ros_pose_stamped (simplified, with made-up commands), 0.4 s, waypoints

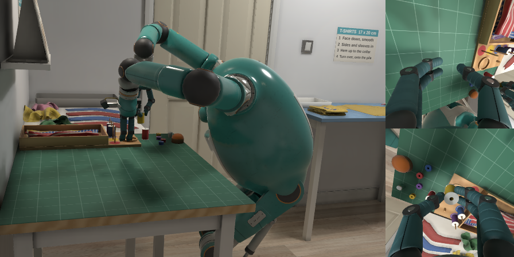R 395 43 126, 0 0 -100, 65 76 0, 19, tips 0 -18 145, 12 17 146, -12 20 147. L 427 237 90, 13 -38 -92, 30 -86 40, 26, tips 0 22 145, 12 -21 146, -12 -21 146. Base. Camera 207 1540 412, 0 -98 -22, -100 -1 6
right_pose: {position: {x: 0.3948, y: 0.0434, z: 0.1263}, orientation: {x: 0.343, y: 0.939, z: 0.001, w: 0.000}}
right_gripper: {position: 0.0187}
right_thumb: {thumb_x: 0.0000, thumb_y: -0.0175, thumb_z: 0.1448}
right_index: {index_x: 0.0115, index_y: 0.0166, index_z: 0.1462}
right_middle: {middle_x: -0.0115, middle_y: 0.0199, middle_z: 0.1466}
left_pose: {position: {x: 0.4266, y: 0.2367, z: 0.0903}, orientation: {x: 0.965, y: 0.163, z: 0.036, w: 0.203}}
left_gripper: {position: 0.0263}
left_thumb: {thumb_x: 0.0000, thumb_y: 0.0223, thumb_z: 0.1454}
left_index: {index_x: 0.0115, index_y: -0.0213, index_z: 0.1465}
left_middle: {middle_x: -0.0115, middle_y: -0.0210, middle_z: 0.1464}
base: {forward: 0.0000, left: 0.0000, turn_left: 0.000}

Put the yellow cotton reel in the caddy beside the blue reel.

right_pose: {position: {x: 0.5002, y: 0.0344, z: 0.1298}, orientation: {x: 0.343, y: 0.939, z: 0.001, w: 0.001}}
right_gripper: {position: 0.0042}
right_thumb: {thumb_x: 0.0000, thumb_y: -0.0086, thumb_z: 0.1411}
right_index: {index_x: 0.0115, index_y: 0.0110, index_z: 0.1441}
right_middle: {middle_x: -0.0115, middle_y: 0.0109, middle_z: 0.1436}
left_pose: {position: {x: 0.4266, y: 0.2367, z: 0.0906}, orientation: {x: 0.965, y: 0.163, z: 0.036, w: 0.203}}
left_gripper: {position: 0.0265}
left_thumb: {thumb_x: 0.0000, thumb_y: 0.0224, thumb_z: 0.1454}
left_index: {index_x: 0.0115, index_y: -0.0214, index_z: 0.1464}
left_middle: {middle_x: -0.0115, middle_y: -0.0202, middle_z: 0.1463}
base: {forward: -0.0001, left: 0.0001, turn_left: 0.000}
